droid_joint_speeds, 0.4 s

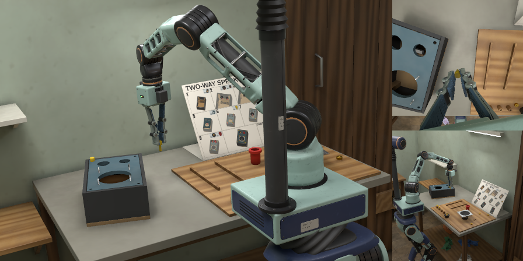R joints -43 43 -39 81 27 67 -17, 568 176 182, -1 -2 -100, 29 -96 2, 14. Torso joints 355. Base. Camera -1165 812 796, 87 -39 -31, -43 -90 -7

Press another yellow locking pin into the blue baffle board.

[0.25, 0.51, 0.18, -1.05, 0.04, 0.43, 0.11, 1.00, 0.000, 0.000, 0.000, 0.000]
